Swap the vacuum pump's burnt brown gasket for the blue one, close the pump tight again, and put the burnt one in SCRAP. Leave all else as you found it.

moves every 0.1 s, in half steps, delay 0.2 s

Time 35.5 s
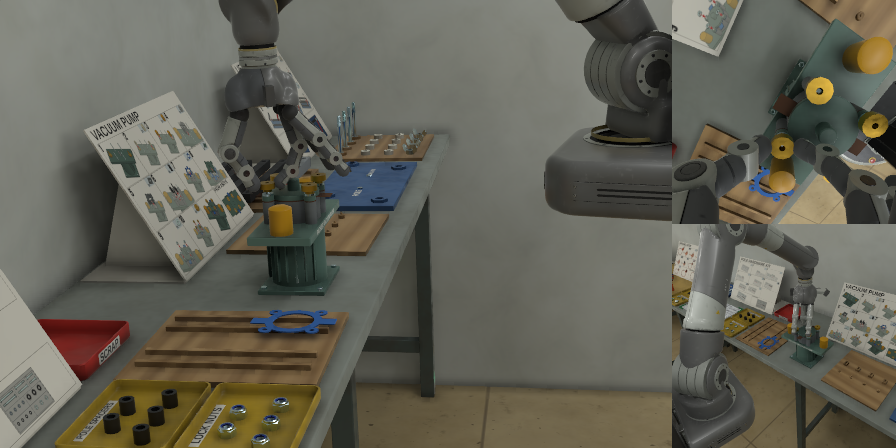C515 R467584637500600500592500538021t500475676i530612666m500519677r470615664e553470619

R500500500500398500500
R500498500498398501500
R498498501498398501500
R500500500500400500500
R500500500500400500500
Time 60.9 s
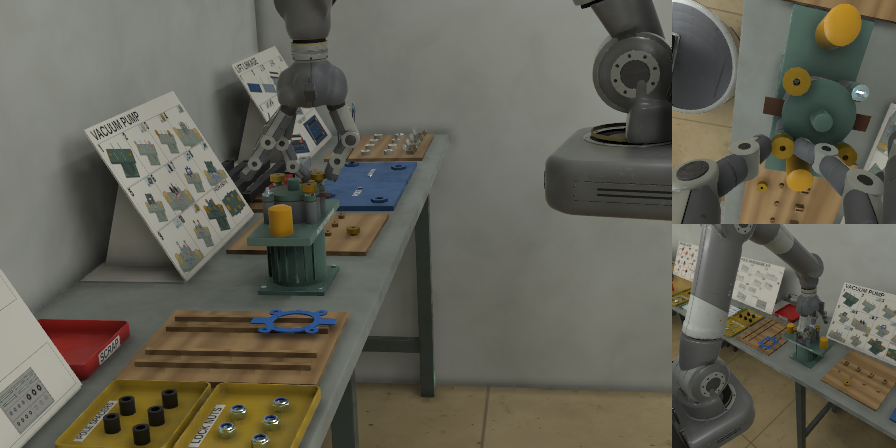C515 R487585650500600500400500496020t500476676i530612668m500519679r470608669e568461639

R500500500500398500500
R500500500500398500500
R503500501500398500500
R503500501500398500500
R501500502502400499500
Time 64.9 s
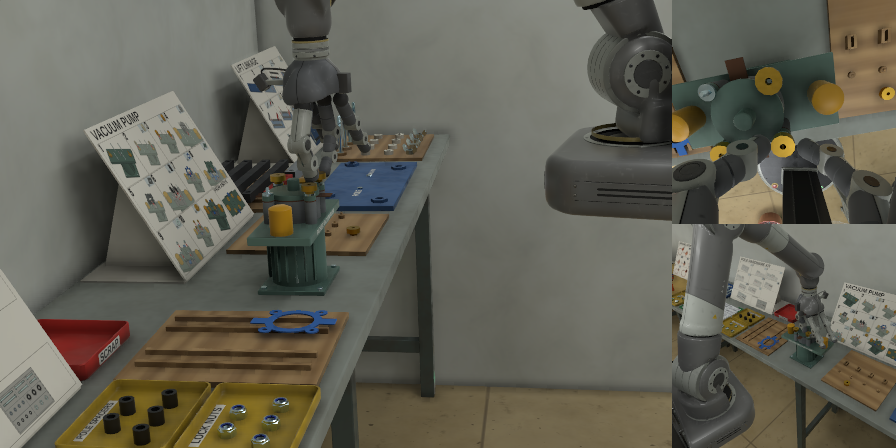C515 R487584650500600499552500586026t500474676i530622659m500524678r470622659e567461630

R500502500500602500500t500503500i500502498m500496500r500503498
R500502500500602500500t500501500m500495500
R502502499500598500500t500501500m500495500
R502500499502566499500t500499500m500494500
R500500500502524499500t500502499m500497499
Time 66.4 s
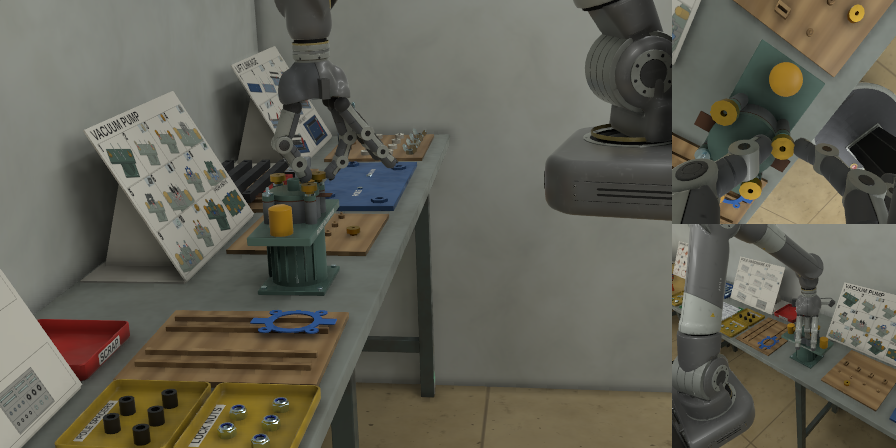C515 R487584650500600500591500542020t500476676i530615665m500519678r470614666e566461627

R500500500500398500500
R500500500500398500500
R500498500500398500500
R500498500500398500500
R500500500500398500500
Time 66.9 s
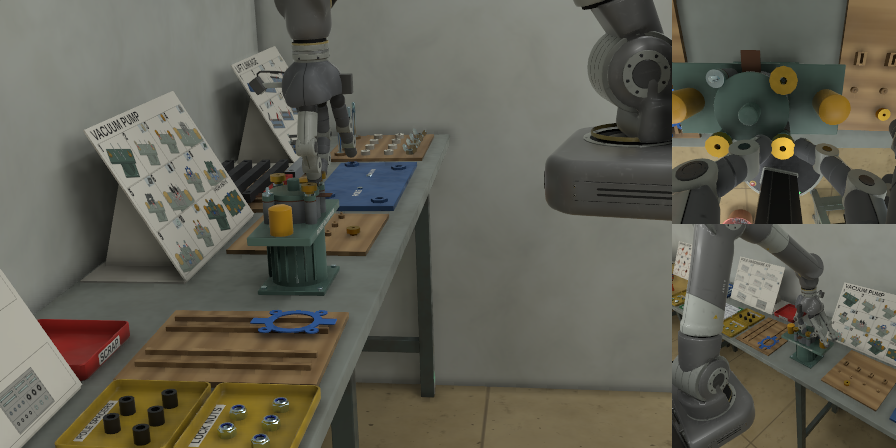C515 R487584650500600500514500599020t500476676i530609669m500520678r470615666e567461631

R500500500499400498500
R500500500499400498500
R500500500500398500500
R500498500500398500500
R500498500500398500500
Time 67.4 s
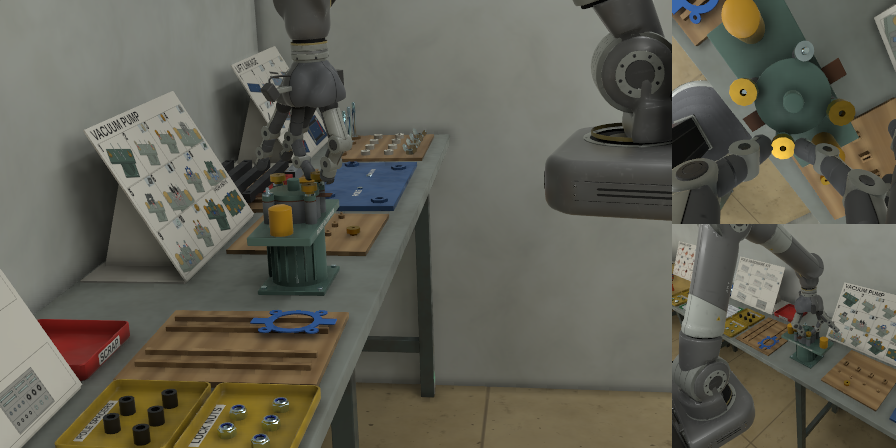C515 R487584650500600500425500566020t500476676i530608669m500520678r470615666e568461636

R500500500500398500500
R500500500500400500500
R500500500499398498500
R500498500499398498500
R500500500500398500500
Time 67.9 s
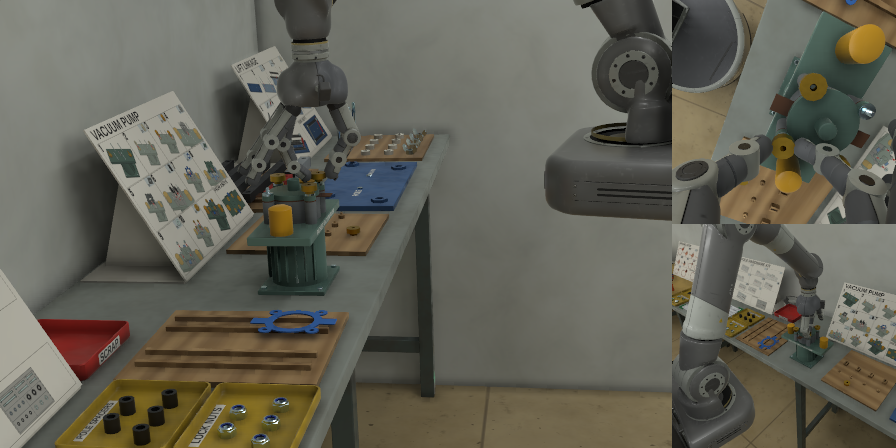C515 R487584650500600500404500473020t500476676i530608669m500520678r470615666e569461640

R503500501500398500500
R503498501500398500500
R500500500500398500500
R500500500500400500500
R500500500500398500500
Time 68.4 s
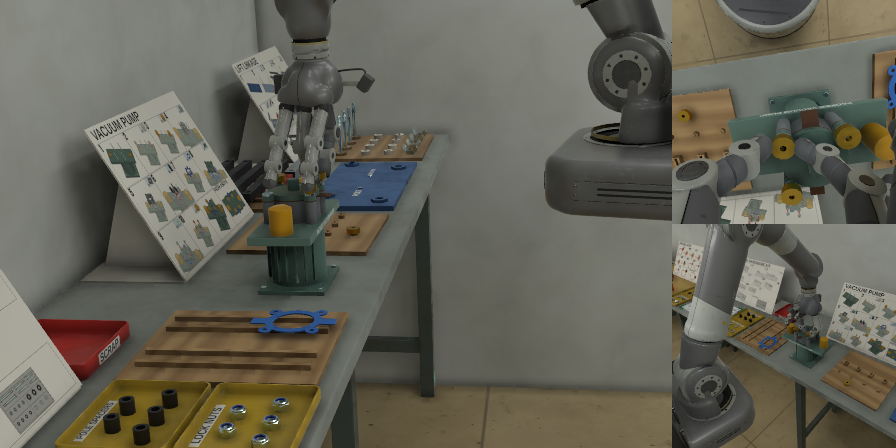C515 R487584650500600500470500404020t500476676i530608669m500520678r470615666e570461645

R502500499500398500500t500502499m500497499
R503498501500398500500t500499500m500499500
R501500502500418500500t500498500m500502500
R500500500500460500500t500498500m500503500
hold
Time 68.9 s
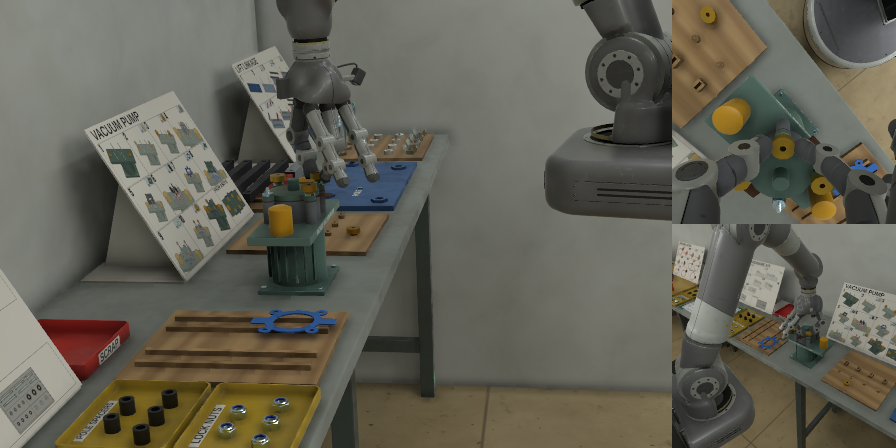C515 R487584650500600500564500423021t500476676i530608669m500520678r470615666e571462650

hold
hold
R500498500500544500500
R500498500500588500500t500501500i500507495m500501500r500504497
R499498498500602500500i500511492r500507494
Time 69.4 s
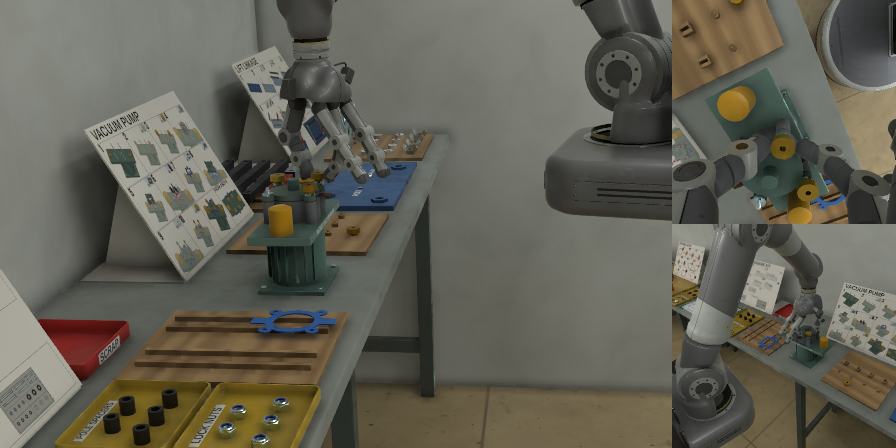C515 R487584650500600500573500432026t500474676i530608669m500523678r470615666e571462651

R498498501500602500500i500513491r500506495
R498498501500602500500r500505495
R500498500500602500500r500505496
R500498500500602500500i500502498r500505496
R500498500500602500500i500504497
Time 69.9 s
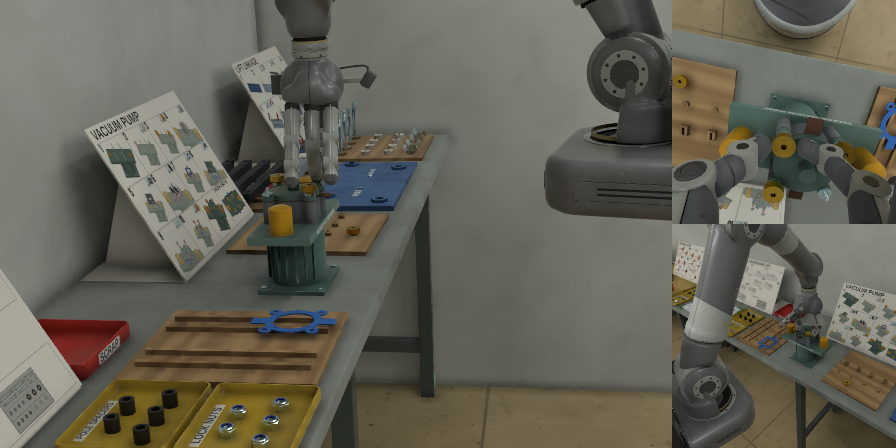C515 R487584650500600500484500401026t500474676i530621660m500524678r470619662e570461646

R500498500500602500500i500504496r500504496
R500498500500600500500i500503497
R499498503500602500500
R499498503500602500500
R500500500500600500500
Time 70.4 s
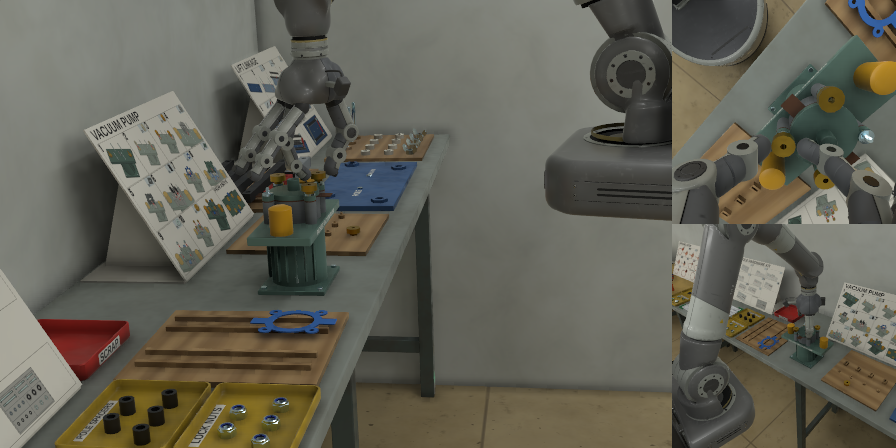C515 R487583650500600500408500460026t500474676i530624657m500524678r470624658e569461641

R500500500500600500500
R501500502500602500500
R501500502500602500500
R502500499500600500500
R500500500501602502500
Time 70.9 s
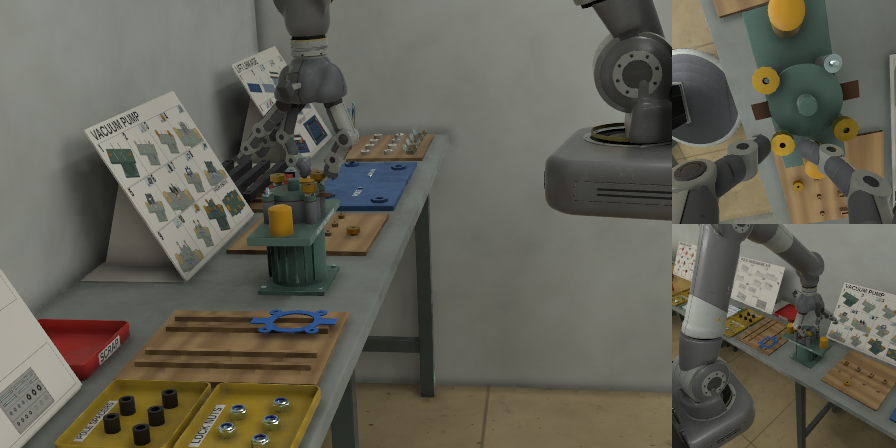C515 R487583651500600500417500555026t500474676i530624657m500524678r470624657e568460637

R500502500501602502500
R502502499500602500500
R500502500500600500500
R500502500500600500500
R502502499500602500500
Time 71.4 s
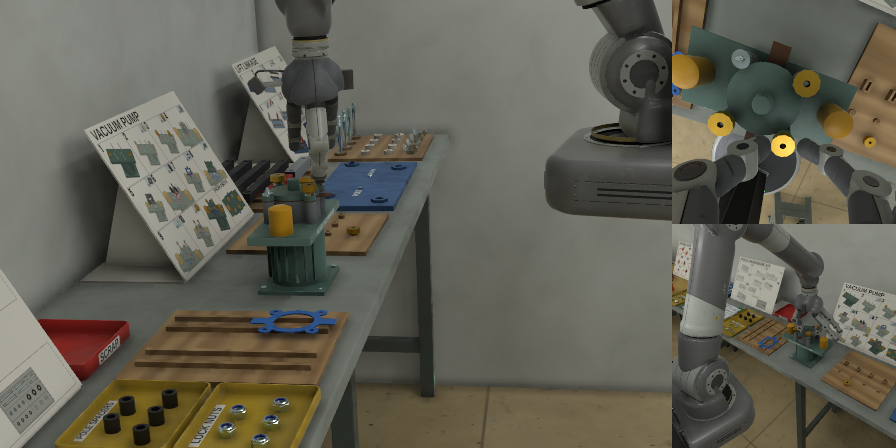C515 R487583650500600500501500600026t500474676i530624657m500524678r470624657e568460633

R502502499500602500500
R500502500500600500500
R500502500500600500500
R502502499500602500500t500502500m500498500
R502500499500602500500t500506500m500494500
